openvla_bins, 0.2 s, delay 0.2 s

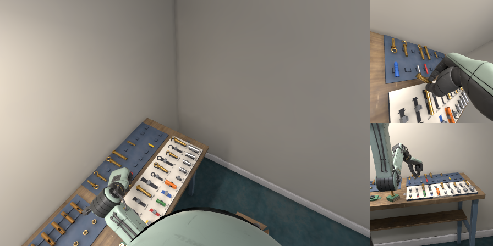R -271 293 812, 13 57 81, -27 -77 58, 0, tips 20 45 148, 22 70 150, 8 54 76, -13 51 68. Base. Camera 910, 0 -65 -76

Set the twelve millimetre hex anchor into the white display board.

142 142 126 128 161 168 0 128 128 128 128 128 128 128 128 128 128 128 128 128 128 128
